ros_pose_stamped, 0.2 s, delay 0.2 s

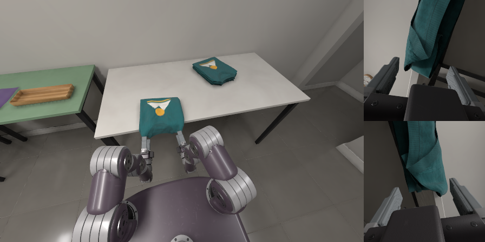R 477 -107 743, 94 11 32, -32 -4 95, 92. L 481 110 753, 93 -14 33, 33 -5 -94, 92. Base. Camera 16 -17 1499, 60 -14 -79, -23 -97 0
right_pose: {position: {x: 0.4765, y: -0.1069, z: 0.7425}, orientation: {x: 0.390, y: 0.435, z: 0.606, w: 0.540}}
right_gripper: {position: 0.0924}
left_pose: {position: {x: 0.4809, y: 0.1099, z: 0.7527}, orientation: {x: -0.378, y: 0.437, z: -0.617, w: 0.534}}
left_gripper: {position: 0.0920}
base: {forward: 0.0000, left: 0.0000, turn_left: 0.000}

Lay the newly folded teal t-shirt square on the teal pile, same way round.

right_pose: {position: {x: 0.5045, y: -0.1038, z: 0.7524}, orientation: {x: 0.362, y: 0.408, z: 0.625, w: 0.559}}
left_pose: {position: {x: 0.5057, y: 0.1060, z: 0.7650}, orientation: {x: -0.352, y: 0.406, z: -0.638, w: 0.551}}
